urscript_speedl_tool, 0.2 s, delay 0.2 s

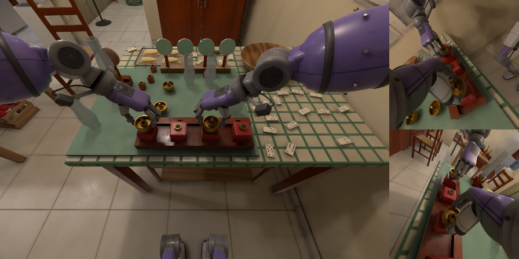R 54 365 278, 0 100 0, -96 0 29, 46, tips 15 16 124, 24 77 125, 5 76 125, -10 42 56. L -165 365 279, 0 100 0, -100 0 1, 45, tips 16 -15 124, 23 -76 125, 5 -75 125, -11 -43 56. Base. Head 0 56. Camera 484, 0 82 57, 100 0 0

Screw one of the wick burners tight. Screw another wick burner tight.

speedl(in_tool([0.000, 0.001, 0.001, 0.01, 0.00, 1.00]), a=5) # right
rq_move(173) # right
set_thumb([0.000, 0.000, 0.000]) # right
set_index([0.000, 0.000, 0.000]) # right
set_middle([0.000, 0.000, 0.000]) # right
set_ring([0.000, 0.000, 0.000]) # right
speedl(in_tool([0.000, -0.004, 0.002, -0.03, 0.01, 0.98]), a=5) # left
rq_move(174) # left
set_thumb([0.000, 0.000, 0.000]) # left
set_index([0.000, 0.000, 0.000]) # left
set_middle([0.000, 0.000, 0.000]) # left
set_ring([0.000, 0.000, 0.000]) # left
set_base([0.000, 0.000, 0.00])
set_head([0.00, 0.00])
